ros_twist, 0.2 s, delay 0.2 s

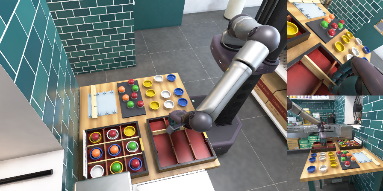R 462 384 53, 0 2 -100, 26 -97 -2, 0, tips 16 40 125, 21 56 126, 4 54 125, -13 51 122, -28 51 109. Base. Camera 659 815 831, -8 -64 -77, -99 13 0

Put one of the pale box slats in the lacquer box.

twist: {linear: {x: -0.004, y: -0.004, z: 0.001}, angular: {x: 0.00, y: 0.00, z: 0.00}}
gripper: {position: 0.000}
thumb: {thumb_x: 0.000, thumb_y: 0.000, thumb_z: 0.000}
index: {index_x: 0.000, index_y: 0.000, index_z: 0.000}
middle: {middle_x: 0.000, middle_y: 0.000, middle_z: 0.000}
ring: {ring_x: 0.000, ring_y: 0.000, ring_z: 0.000}
little: {little_x: 0.000, little_y: 0.000, little_z: 0.000}
cmd_vel: {linear: {x: 0.000, y: 0.000}, angular: {z: 0.00}}
